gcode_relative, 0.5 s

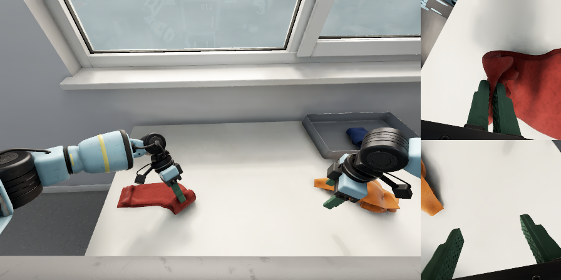R 372 -356 902, 0 0 -100, -87 49 0, 70. L 394 101 818, -53 -41 -74, 58 46 -68, 7. Base. Head 0 48. Camera 156 0 1380, 67 0 -74, 0 -100 0

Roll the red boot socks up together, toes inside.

T2 G91 G1 X12.6 Y10.2 Z-11.2 A-3.4 B4.6 C0.1 S4.5
